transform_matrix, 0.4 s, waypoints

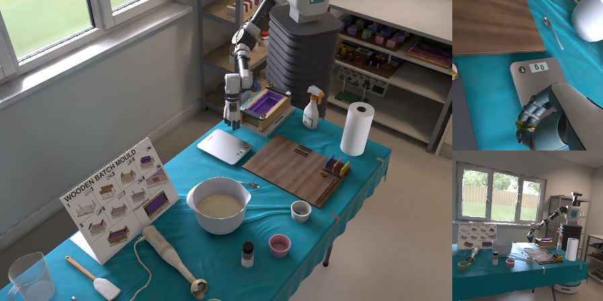R 417 -589 62, -24 7 -97, 92 -31 -25, 8, tips 16 33 125, 23 56 125, 6 56 125, -10 42 59, -21 41 54. Base. Camera 1991 -1235 1434, -69 26 -67, 35 93 0
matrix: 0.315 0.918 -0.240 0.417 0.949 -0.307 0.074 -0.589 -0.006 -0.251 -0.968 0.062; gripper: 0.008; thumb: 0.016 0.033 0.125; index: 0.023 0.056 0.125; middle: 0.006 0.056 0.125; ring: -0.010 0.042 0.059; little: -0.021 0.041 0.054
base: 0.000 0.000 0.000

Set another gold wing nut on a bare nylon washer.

matrix: 0.315 0.918 -0.242 0.417 0.949 -0.306 0.073 -0.589 -0.007 -0.252 -0.968 0.063; gripper: 0.000; thumb: 0.016 0.040 0.123; index: 0.023 0.054 0.124; middle: 0.006 0.052 0.124; ring: -0.010 0.041 0.059; little: -0.021 0.040 0.054
base: -0.050 -0.007 -0.033
